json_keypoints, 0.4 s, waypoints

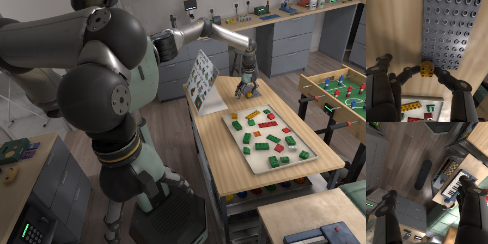R 632 -262 1284, 0 0 -100, 0 100 0, 126, tips 0 -75 145, 23 74 147, 0 74 147, -23 74 147. L 161 755 839, 0 -1 -100, 56 83 -1, 25, tips 0 22 144, 23 -77 145, 0 -20 146, -23 -77 145. Base. Camera 870 -324 1631, -65 47 -60, 68 71 -17
{"right": {"points": [631.4, -262.4, 1404.1, 631.5, -335.5, 1284.1, 631.5, -189.4, 1284.0], "thumb": [0.0, -75.3, 145.1], "index": [23.0, 73.6, 146.7], "middle": [0.0, 73.6, 146.7], "ring": [-23.0, 73.6, 146.7]}, "left": {"points": [161.1, 756.8, 958.9, 173.8, 774.0, 838.7, 148.8, 736.6, 839.1], "thumb": [0.0, 22.5, 144.1], "index": [23.0, -77.5, 145.1], "middle": [0.0, -20.3, 146.0], "ring": [-23.0, -77.5, 145.1]}, "base": [0.0, 0.0, 0.000]}

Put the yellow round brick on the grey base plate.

{"right": {"points": [630.9, -262.6, 1404.2, 631.2, -335.6, 1284.1, 631.2, -189.5, 1284.2]}, "left": {"points": [157.7, 760.3, 956.3, 166.3, 771.3, 836.1, 149.5, 746.2, 836.4], "thumb": [0.0, 0.6, 134.9], "index": [23.0, -77.1, 145.3], "middle": [0.0, 12.8, 130.0], "ring": [-23.0, -77.1, 145.3]}}
